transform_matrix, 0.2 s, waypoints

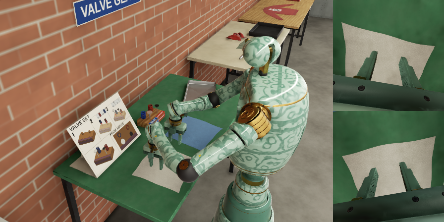R 435 -1 104, 0 0 -100, -99 14 0, 44. L 468 216 103, -2 0 -100, 99 -14 -2, 45. Base. Camera 63 1269 1151, 27 -80 -54, -95 -31 0
right matrix: -0.136 -0.991 -0.003 0.435 -0.991 0.136 -0.005 -0.001 0.005 0.002 -1.000 0.104; gripper: 0.044
left matrix: 0.138 0.990 -0.016 0.468 0.990 -0.138 0.004 0.216 0.002 -0.016 -1.000 0.103; gripper: 0.045
base: 0.000 0.000 0.000

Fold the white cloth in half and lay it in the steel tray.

right matrix: -0.144 -0.990 0.005 0.437 -0.990 0.144 -0.002 -0.003 0.001 -0.006 -1.000 0.066
left matrix: 0.145 0.989 -0.010 0.471 0.989 -0.145 0.005 0.213 0.004 -0.011 -1.000 0.065
